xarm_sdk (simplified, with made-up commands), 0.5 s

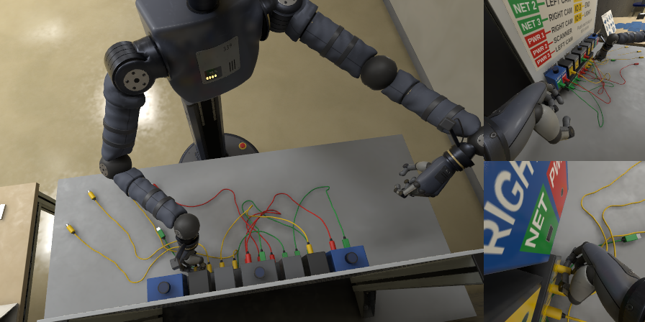R 531 -320 42, 65 26 -71, -34 -75 -57, 1, tips 15 36 105, 18 60 108, 6 45 62, -10 43 56, -22 42 51. L 618 291 298, -40 -25 -88, -52 86 0, 16, tips 17 -25 106, 17 -69 107, 7 -44 74, -10 -40 66, -22 -40 59. Base. Camera 666 -243 1108, -35 21 -91, 49 87 1
right.set_servo_cartesian([531.5, -319.6, 42.0, -141.2, -23.6, -42.1])
right.set_gripper_position(9)
right.move_thumb(15.2, 36.1, 105.0)
right.move_index(18.1, 59.5, 108.3)
right.move_middle(6.3, 44.8, 62.5)
right.move_ring(-10.2, 42.7, 55.9)
right.move_little(-21.9, 41.6, 50.8)
left.set_servo_cartesian([618.3, 290.6, 297.9, -179.9, -28.2, -148.9])
left.set_gripper_position(140)
left.move_thumb(17.4, -25.3, 106.4)
left.move_index(17.2, -68.6, 107.4)
left.move_middle(6.5, -43.6, 74.1)
left.move_ring(-9.8, -39.9, 66.5)
left.move_little(-21.7, -39.6, 59.0)
base.move(0.0, 0.0, 0.0)

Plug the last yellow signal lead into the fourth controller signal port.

right.set_servo_cartesian([536.0, -321.2, 45.5, -140.5, -25.4, -43.1])
right.set_gripper_position(0)
right.move_thumb(21.5, 59.3, 89.4)
right.move_index(24.2, 33.6, 89.9)
right.move_middle(6.3, 44.8, 62.3)
right.move_ring(-10.2, 42.4, 55.7)
right.move_little(-21.3, 40.8, 51.1)
left.set_servo_cartesian([620.2, 290.9, 296.7, -180.0, -28.3, -148.9])
left.set_gripper_position(141)
left.move_thumb(17.4, -24.8, 106.3)
left.move_index(17.2, -68.5, 107.4)
left.move_middle(6.5, -43.7, 74.2)
left.move_ring(-9.8, -39.9, 66.3)
left.move_little(-21.3, -39.6, 58.4)
base.move(0.2, 0.0, 0.0)
